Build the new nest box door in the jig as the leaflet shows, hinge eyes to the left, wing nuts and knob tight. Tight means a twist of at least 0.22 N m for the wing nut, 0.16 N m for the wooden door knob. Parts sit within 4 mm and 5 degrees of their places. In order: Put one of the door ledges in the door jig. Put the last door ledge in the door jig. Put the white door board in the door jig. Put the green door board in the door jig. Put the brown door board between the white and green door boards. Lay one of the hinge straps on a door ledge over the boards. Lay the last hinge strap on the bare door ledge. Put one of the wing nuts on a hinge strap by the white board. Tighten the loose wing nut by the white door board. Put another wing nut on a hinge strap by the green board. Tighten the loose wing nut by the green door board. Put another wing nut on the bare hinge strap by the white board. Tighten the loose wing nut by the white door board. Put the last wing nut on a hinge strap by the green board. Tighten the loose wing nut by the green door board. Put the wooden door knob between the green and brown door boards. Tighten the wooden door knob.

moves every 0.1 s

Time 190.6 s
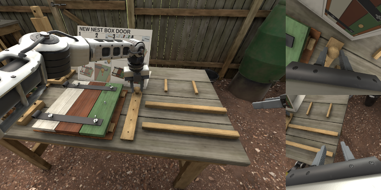C542 R592571318480579559595500531044e626549221 L491602370500600500599500516032e444531318 E512542

L500500500500500500465
hold
hold
hold
L500491501500499500500
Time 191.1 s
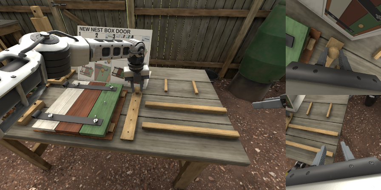C542 R592571318480579559595500531044e626549221 L491602370500600500599500516031e444531318 E512542

L500481500500496500500
L500469500500488500500e500480500
L498462499500479500500
L491461493500471500500
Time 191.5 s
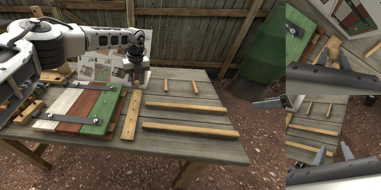C542 R592571318480579559595501531044e626549221 L491590370500600501594500533031e443523317 E512542

L481466485499466500500
L469479477499466500500
L461493471499468500500
L458500468499469500500
